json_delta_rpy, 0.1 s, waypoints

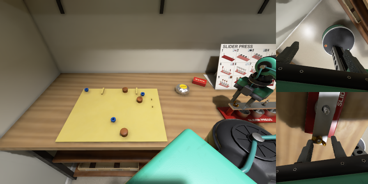R 123 -680 112, 1 -1 -100, -97 22 -1, 44. L 349 351 328, 0 0 -100, 0 -100 0, 110. Base. Head -37 42. Camera 118 -52 528, 60 -45 -66, -61 -80 0

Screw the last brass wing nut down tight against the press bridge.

{"right": {"position": {"x": 4.9, "y": -1.7, "z": -4.0}, "rotation": {"roll": -0.2, "pitch": 0.1, "yaw": -0.8}}, "left": {"position": {"x": -0.1, "y": 0.0, "z": 0.3}, "rotation": {"roll": -0.3, "pitch": -0.1, "yaw": 0.0}}, "base": {"forward": -0.1, "left": -0.2, "turn_left": 0.0}, "head": {"pan": 0.2, "tilt": 0.0}}
